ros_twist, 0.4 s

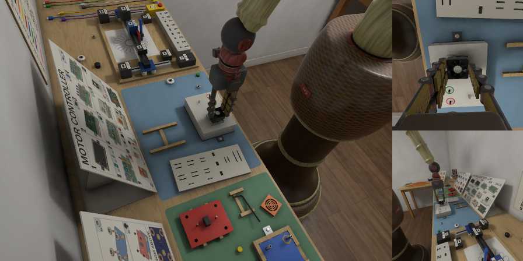R 553 37 95, 0 0 -100, 99 12 0, 38. Base. Camera 839 538 755, -24 -54 -81, -96 27 10

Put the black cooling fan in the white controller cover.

twist: {linear: {x: 0.005, y: 0.003, z: -0.003}, angular: {x: 0.00, y: 0.00, z: 0.00}}
gripper: {position: 0.030}
cmd_vel: {linear: {x: 0.000, y: 0.000}, angular: {z: 0.000}}
